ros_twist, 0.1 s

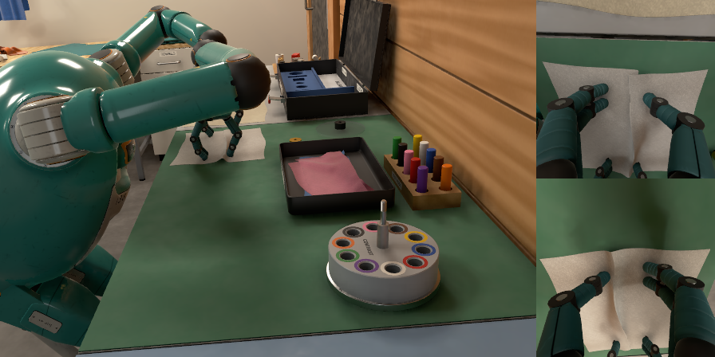R 356 86 17, -2 1 -100, -99 10 2, 45, tips 0 -30 145, 12 31 147, -12 32 147. L 371 261 17, -1 0 -100, 99 -11 -1, 48, tips 0 33 146, 12 -32 147, -12 -32 147. Base. Camera 381 -1054 433, 8 91 -40, 99 -11 -7

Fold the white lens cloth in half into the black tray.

right_twist: {linear: {x: 0.000, y: -0.002, z: 0.007}, angular: {x: 0.00, y: 0.00, z: 0.00}}
right_gripper: {position: 0.056}
right_thumb: {thumb_x: 0.000, thumb_y: 0.000, thumb_z: 0.000}
right_index: {index_x: 0.000, index_y: 0.000, index_z: 0.000}
right_middle: {middle_x: 0.000, middle_y: -0.010, middle_z: 0.003}
left_twist: {linear: {x: 0.000, y: 0.000, z: 0.000}, angular: {x: 0.00, y: 0.00, z: 0.00}}
left_gripper: {position: 0.033}
left_thumb: {thumb_x: 0.000, thumb_y: -0.046, thumb_z: -0.010}
left_index: {index_x: 0.000, index_y: 0.036, index_z: -0.006}
left_middle: {middle_x: 0.000, middle_y: 0.038, middle_z: -0.006}
cmd_vel: {linear: {x: 0.000, y: 0.000}, angular: {z: 0.00}}
